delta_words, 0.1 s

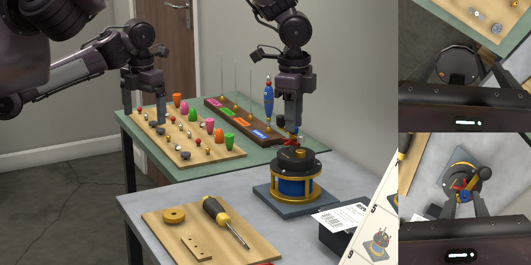R 186 511 1349, 0 100 0, 46 0 89, 31. L -159 561 1577, 0 100 0, 75 0 -67, 110. Base. Camera 693, -1 36 93, 100 4 0

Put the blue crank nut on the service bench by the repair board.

R left 1 away 1 cw 22 L right 0 tipaway 0 B500500500
